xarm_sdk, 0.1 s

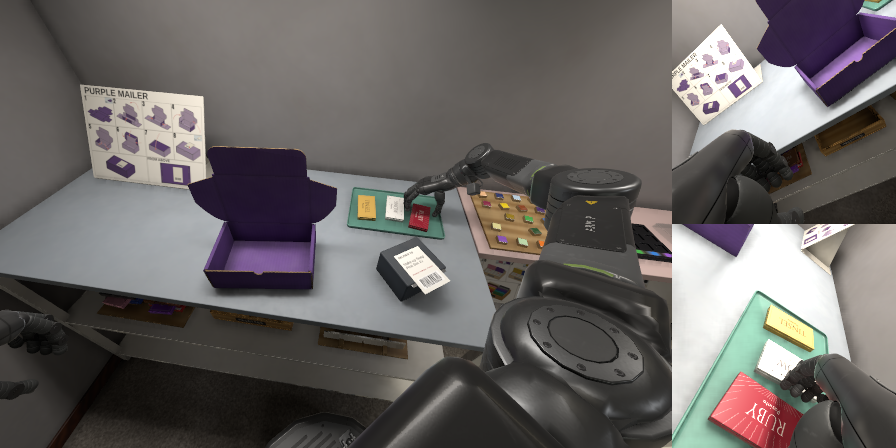R 408 -642 814, 0 1 -100, 82 57 0, 70, tips 15 4 125, 21 89 126, 4 89 125, -12 90 122, -27 91 108. L 404 200 953, 0 0 -100, -82 57 0, 30, tips 15 -24 124, 21 -69 125, 4 -69 125, -12 -70 122, -27 -72 109. Base. Head -36 42. Camera 95 -51 1347, 55 -44 -71, -59 -81 4
right.set_servo_cartesian([407.6, -642.3, 813.7, 179.7, -0.3, 125.0])
right.set_gripper_position(619)
right.move_thumb(14.8, 4.5, 124.6)
right.move_index(20.8, 89.5, 125.6)
right.move_middle(3.5, 89.2, 125.3)
right.move_ring(-12.4, 89.8, 121.8)
right.move_little(-27.4, 91.4, 108.4)
left.set_servo_cartesian([403.8, 199.5, 952.9, -180.0, 0.4, -124.8])
left.set_gripper_position(262)
left.move_thumb(15.1, -24.5, 124.1)
left.move_index(20.9, -68.8, 125.1)
left.move_middle(3.5, -69.3, 124.8)
left.move_ring(-12.3, -70.0, 121.6)
left.move_little(-27.3, -72.2, 109.5)
base.move(0.0, 0.0, 0.0)
head.move(-35.9, 42.0)

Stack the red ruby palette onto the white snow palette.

right.set_servo_cartesian([407.1, -642.6, 801.3, 179.8, -0.2, 125.0])
right.set_gripper_position(621)
right.move_thumb(14.9, 5.2, 124.6)
right.move_index(20.7, 89.7, 125.6)
right.move_middle(3.6, 89.0, 125.3)
right.move_ring(-12.4, 89.3, 121.8)
right.move_little(-27.4, 91.4, 108.6)
left.set_servo_cartesian([403.9, 199.6, 952.9, -179.9, 0.4, -124.8])
left.move_thumb(15.3, -25.0, 124.2)
left.move_index(20.8, -68.6, 125.1)
left.move_middle(3.5, -69.5, 124.7)
left.move_ring(-12.2, -69.4, 121.7)
left.move_little(-27.2, -71.5, 109.5)
base.move(0.1, -0.1, 0.0)
